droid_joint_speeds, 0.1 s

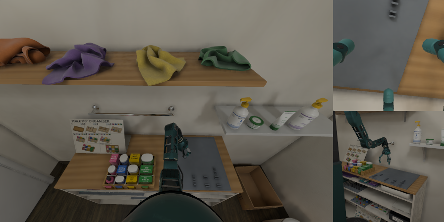R joints -5 25 76 -38 -110 -84, 503 -21 150, -1 4 -100, 21 98 4, 108, tips 0 -62 153, 54 31 153, -54 31 152. Torso joints 805. Base. Head 8 44. Camera 111 11 924, 71 10 -69, 14 -99 0

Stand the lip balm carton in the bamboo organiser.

done
